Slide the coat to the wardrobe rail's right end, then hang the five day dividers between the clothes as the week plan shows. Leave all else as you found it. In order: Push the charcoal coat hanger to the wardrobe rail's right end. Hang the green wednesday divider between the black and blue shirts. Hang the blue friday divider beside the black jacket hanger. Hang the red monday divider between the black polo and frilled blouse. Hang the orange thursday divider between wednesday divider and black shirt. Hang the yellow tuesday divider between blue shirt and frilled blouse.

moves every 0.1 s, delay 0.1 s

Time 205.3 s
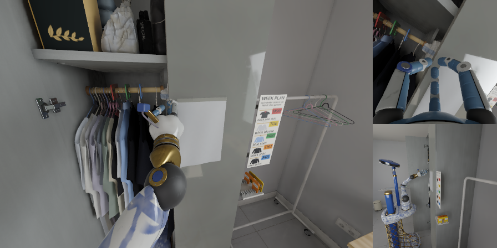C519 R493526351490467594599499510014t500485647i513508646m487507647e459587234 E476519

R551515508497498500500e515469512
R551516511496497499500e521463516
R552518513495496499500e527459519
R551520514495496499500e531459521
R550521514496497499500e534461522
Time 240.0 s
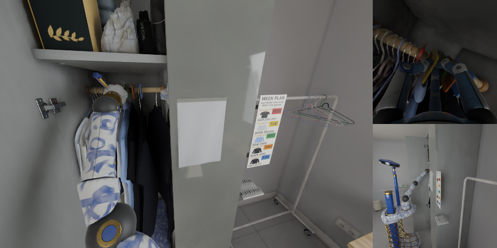C519 R423511409474482595596500527004t500487647i506505646m493505646e462578294 E476519

R500500500t500499499i502501499m499501499
Rt500498499m498501499
hold
R501499498
R503499491i503501501m496502500
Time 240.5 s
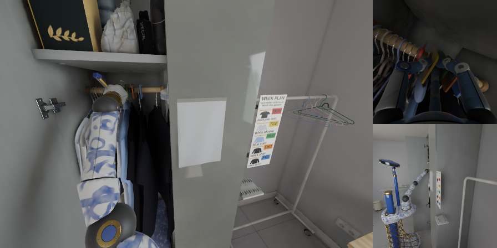C519 R423512409474482595596500527008t500484646i508506645m491506646e462578294 E476519

R505499482t500501501i504502502m496502501
R510501471
R516504464i503501501
R522510464500501501500e492501447
R526515469500502501500m499500500e494504452
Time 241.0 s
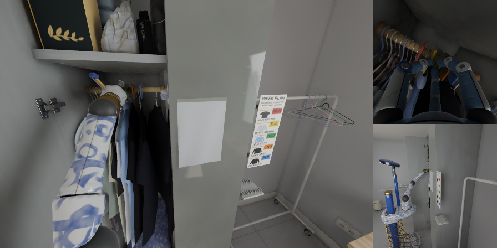C519 R428513396473482595596500527014t500485647i513508647m488508646e458577272 E476519

R521515479500502500500e497504464
R514510487500502500500e499503478
R508505494
hold
hold
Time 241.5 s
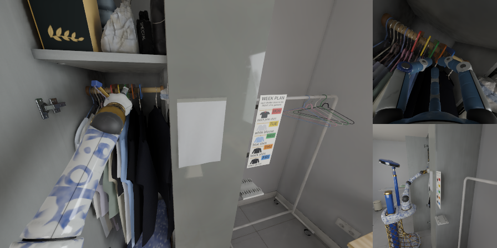C519 R436519387476482595597500525015t500485647i513508647m487508646e458578260 E476519

hold
R503501494501500500500t500494500i505503500m495502500
R507502488502498500500t500489500i510506500m490505500
R511503479503497501500t500484500i514508500m486508500
R516506473504496502500t500483500i515509500m485509500e503505470
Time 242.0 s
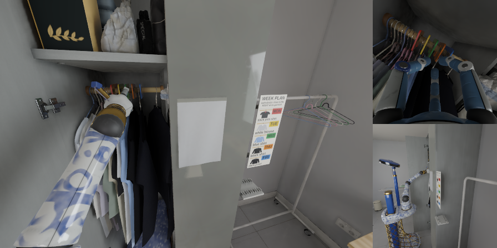C519 R438520383474480594596500527029t500477647i519511647m481511646e459577253 E476519

R518508466504495501500t500485500i514508500m486508500e499514468
R520508462505495501500e497519469
R522508460506495502500m495503500e496521470
R521508460505495502500e498520472
R519507465505495502500t500499500
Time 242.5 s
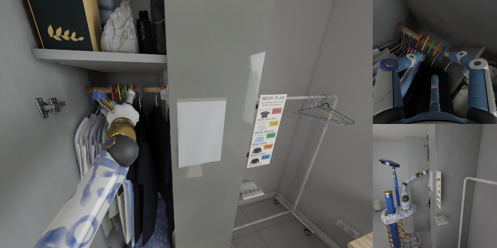C519 R448524363466470589594500535065t500459647i535520647m465520646e458586237 E476519

R516506471504496502500
R512504480502497501500
R508503486501498501500
R504502493
hold
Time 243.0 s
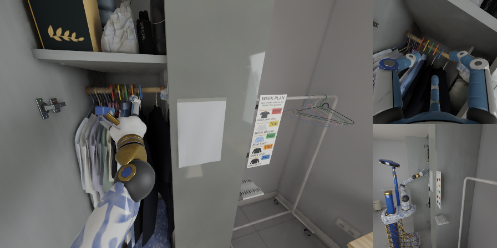C519 R455526350462465585591500541066t500459647i536521647m465520646e459591230 E476519

hold
hold
hold
hold
hold
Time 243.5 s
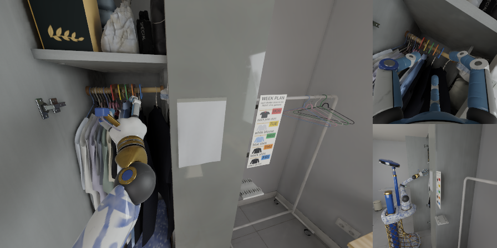C519 R455527350462465586591500541066t500459647i536521647m465520646e460591229 E476519

hold
hold
hold
hold
hold
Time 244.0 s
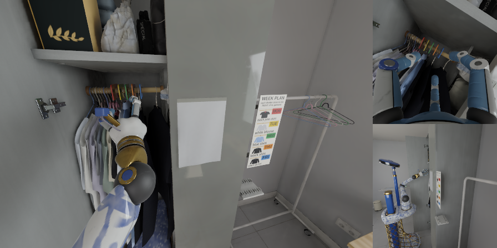C519 R455527350462465586591500541066t500459647i536521647m465520646e460591229 E476519

done
